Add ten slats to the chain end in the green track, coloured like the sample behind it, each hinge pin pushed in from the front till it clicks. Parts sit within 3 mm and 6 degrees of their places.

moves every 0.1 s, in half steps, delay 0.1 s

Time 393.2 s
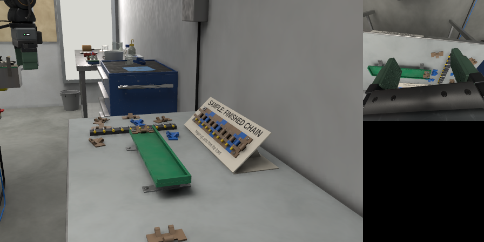C517 R383541506500600500445500583094e328479443

hold
R500494500
R500480500e500482500
R500464500e500464500
R500454500e500454500
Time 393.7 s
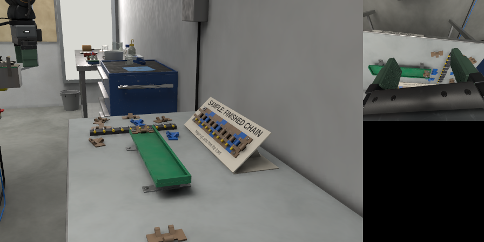C517 R383537506500600500445500583094e328478443

R500452500e500456500
R500458500e500458500
R500472500e501462502
hold
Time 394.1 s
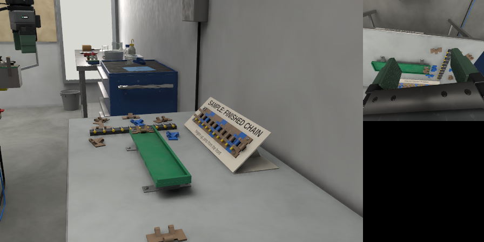C517 R383528506500600500445500583094e328468443

hold
hold
hold
hold
B502500501
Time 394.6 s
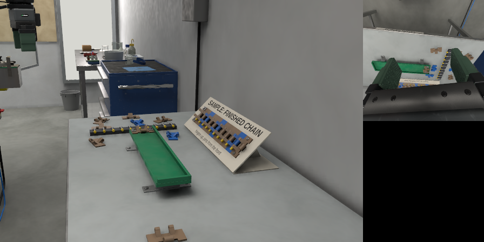C517 R383528506500600500445500583094e328466443

B510500505
B523500512
B537501520
B548501526
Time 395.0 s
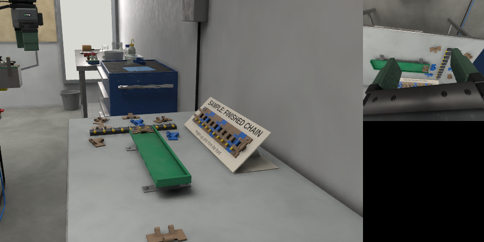C517 R386527509500600500444500583094e331466446

B556502530
B561502532
B563502533
B563502531
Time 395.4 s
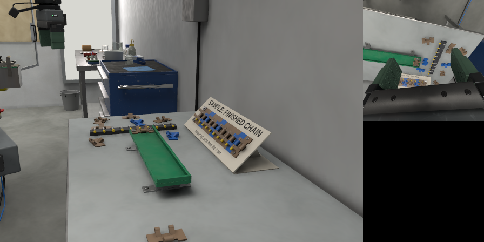C517 R398527528500600500437500577094e349466460

B559502530
B551501526
B540501519
B528501514
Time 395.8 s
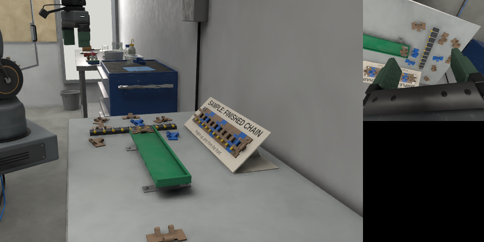C517 R410528550500600500430500571094e367466478

B515500508
hold
hold
hold
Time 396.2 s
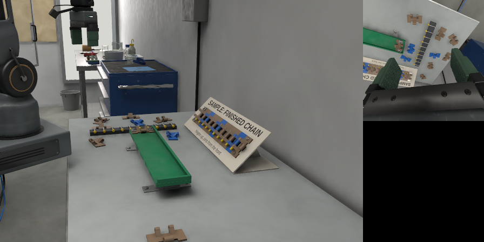C517 R414528557500600500428500570094e373466484

hold
hold
hold
R502512499500502500500
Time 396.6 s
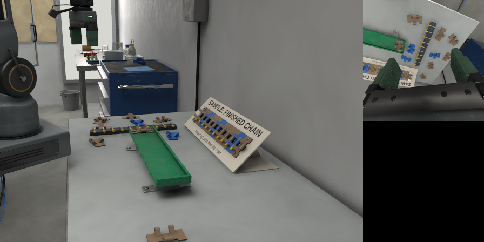C517 R414527557500600500428500570094e373466483

R505530497500504500500
R509566492500506500500
R509598489500508500468
R511618488500510500500
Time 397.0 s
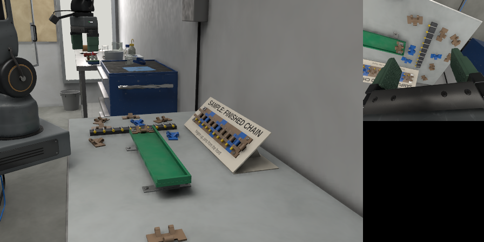C517 R414535556500600500430500571094e373466484

R513622487500512500500
R512624485500512500500
R513624487500510500500
R511624488502510499500
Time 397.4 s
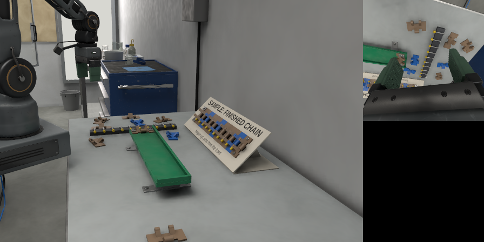C517 R417560553500600500436500577083e378466493

R511624488502512499500
R512622485500512500500
R513618487500510500500
R511604491502508499500
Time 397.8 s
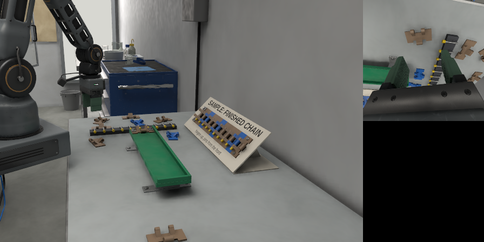C517 R419587550500600500443500582062e390469509

R506586491502506499500
R504560492499504498500
R505538497
R502518499500502500500
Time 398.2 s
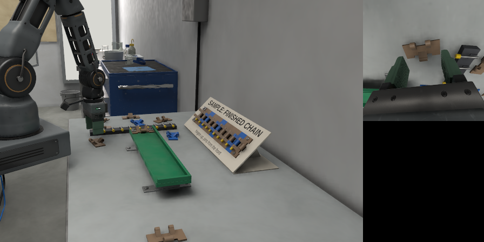C517 R421606548500600500447500584062e401477523

R500506500
hold
hold
hold
R502518499502500499494
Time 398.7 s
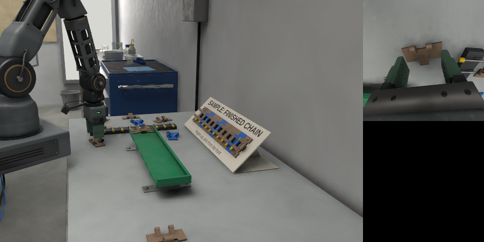C517 R421608548500600500447500585062e403479525

R502534496502500499490
R501534497
R500522500500500500460
R500510500500500500460
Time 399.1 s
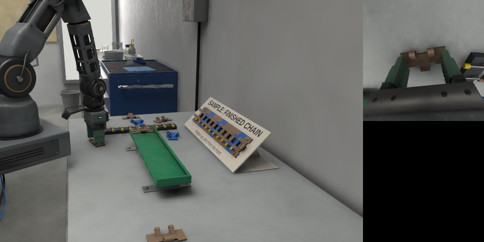C517 R421613547500600501447500585057e406482528

R500502500500500500460
R500500500500500500490
R499496498500500500490
R502478499500502500490
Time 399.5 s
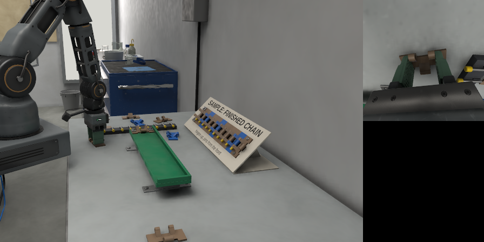C517 R421615548500600501447500585042e407483529

R509456496500510500500
R534430490500536500500
R562418481500566500500
R582428472498590501500
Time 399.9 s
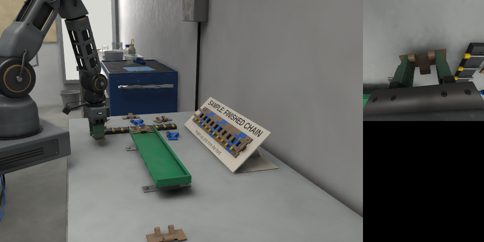C517 R424606547500600501457500591042e403478522

R592450468498600501500
R597470469500606500500
R598482471499606498500
R596492470497606499500
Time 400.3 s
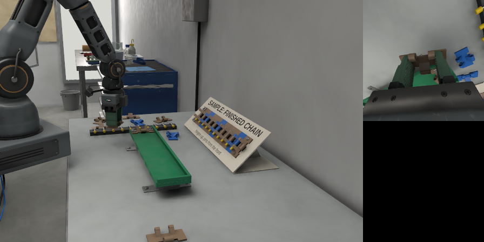C517 R443594541500600501526499596042e405474512

R594498472498602501500
R583504474500592500500
R569510478499576498500
R545514485499550498500
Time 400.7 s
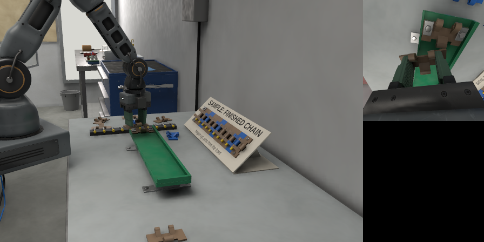C517 R462593535499600500584500554042e414478510

R526516492499528498500
R512512497502514499500
hold
R500500500500500500500
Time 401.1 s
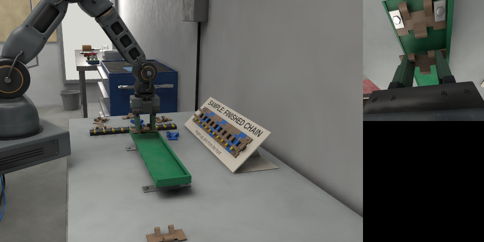C517 R469596532500600500595500530042e419481510

hold
hold
R498510508
R497520514
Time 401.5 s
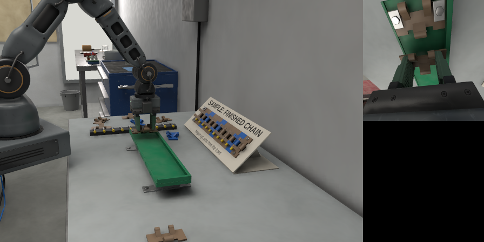C517 R469596532500600500596500530042e419481510

R496520512
R499516506
R502512506
R503512508
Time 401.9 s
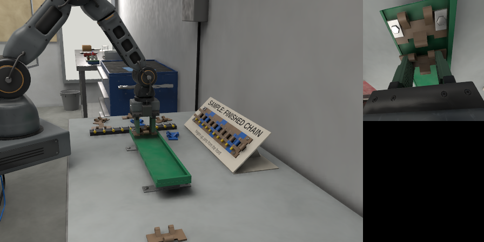C517 R468600535500600500595500530042e421483512

R501508509
R499506506
R498502504
R496502505
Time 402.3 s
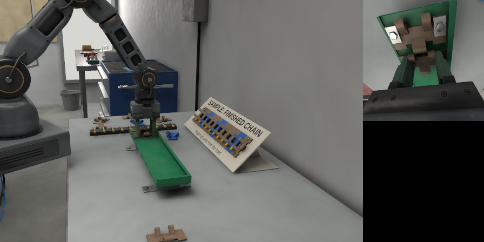C517 R469602536500600500596500530042e422485513

hold
R494502506
R493504512
R494506516
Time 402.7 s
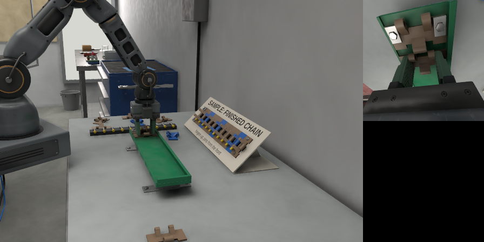C517 R469602536500600500596500530042e422485513

R493506519
R493506522
R491506523
hold
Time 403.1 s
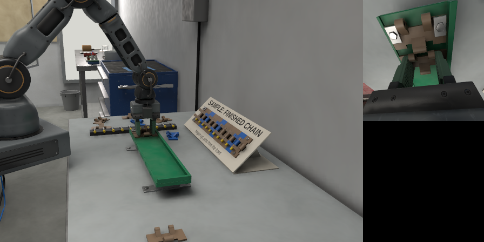C517 R469602536500600499595500530042e422485514

hold
R496500508
R499494496
R501486487
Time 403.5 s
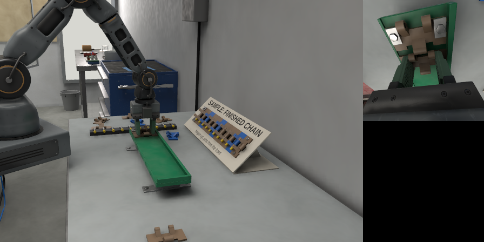C517 R468602537500600500595500530042e422485514

R502480489
R502484492
R502492489
R502498489
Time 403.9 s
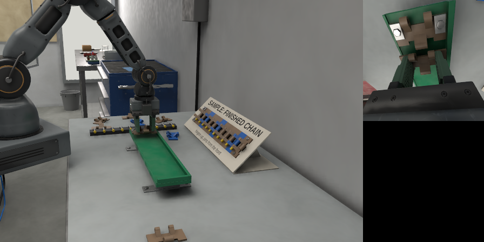C517 R468598536500600500595500530042e420483512

hold
hold
hold
R499508503
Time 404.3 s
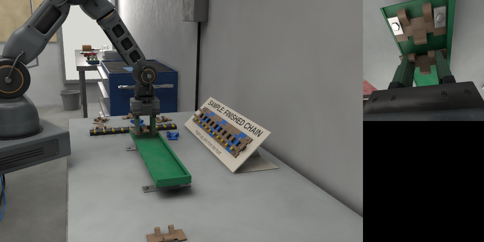C517 R469598534500600500595500530042e420483511

R500514507498502501500
R501516509
R501512509
R500508507
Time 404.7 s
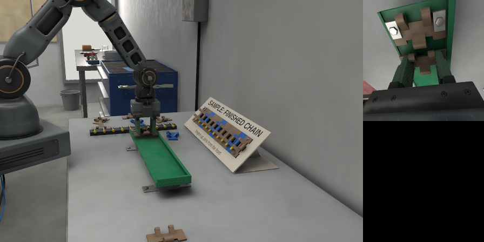C517 R469601535499600499596501529042e422484512

R498504508
R499502506
R496502505
hold
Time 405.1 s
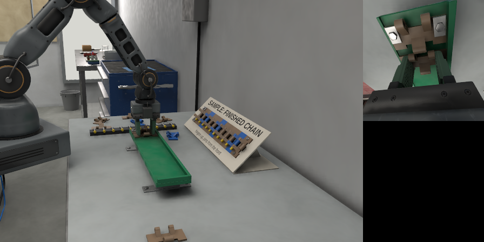C517 R469602536499600499596501529042e422485513

R496502508
R494504513
R495506518502500499500
R494506520
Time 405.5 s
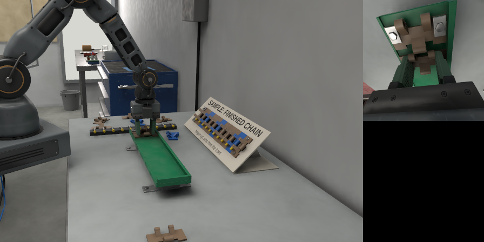C517 R469602536500600499596501529042e422485513

R493506522
R492506524
hold
hold
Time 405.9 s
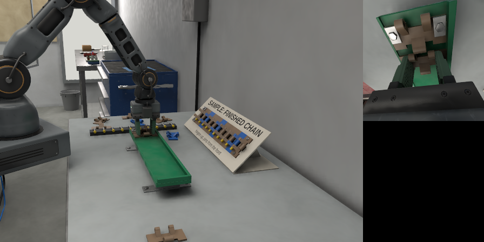C517 R469602536500600499596500529042e422485514

R497500509
R501496497
R501486497
R500480493
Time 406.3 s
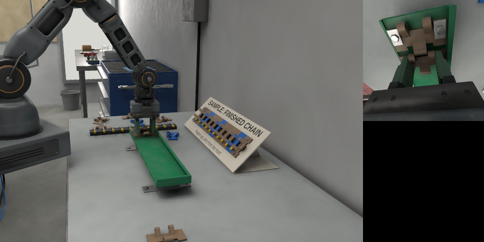C517 R468601537500600500596500529042e422485513

R501484490
R501494487
R502498489498502501500
hold
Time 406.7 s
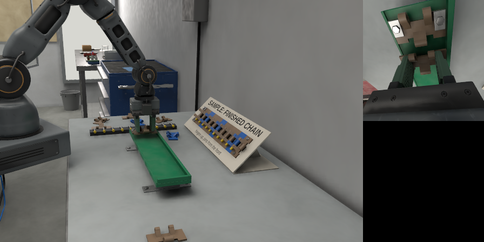C517 R468598534500600500596500529042e420483512

R500500500500500500500
hold
R500500500
R499500503
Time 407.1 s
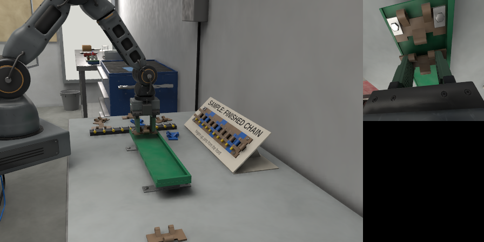C517 R469598534500600500596500529042e420483511

R498508504
R499514506
R500514507
R503512508
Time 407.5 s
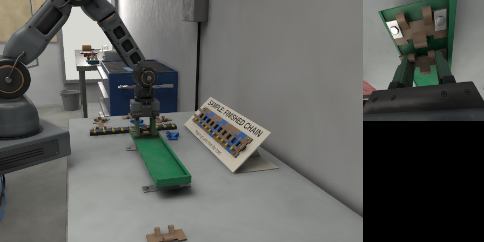C517 R468600535500600500596500528042e421484512

R501510509
R500506507
R498502504
R496502505
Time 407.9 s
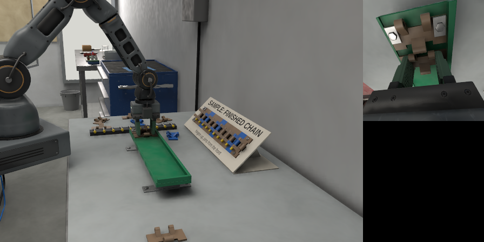C517 R469602536500600500596500529042e422485513

hold
R496502508
R493504512
R494504516
